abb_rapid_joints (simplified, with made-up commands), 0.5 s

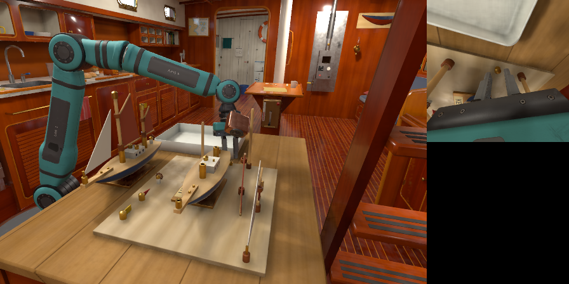R joints -8 12 95 -15 68 78, 789 46 868, 11 -23 -97, 90 43 0, 27. Base. Camera 886 -779 1224, -18 92 -35, 98 20 2
MoveAbsJ [-8.0,12.3,95.4,-15.4,68.1,77.9], v10, fine, tool0;
g_MoveTo 27.2;
Set_base [0.0,0.0,0.0];

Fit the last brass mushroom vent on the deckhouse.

MoveAbsJ [-7.6,12.8,96.8,-15.6,66.2,78.1], v50, fine, tool0;
Set_base [-0.1,-0.1,0.0];
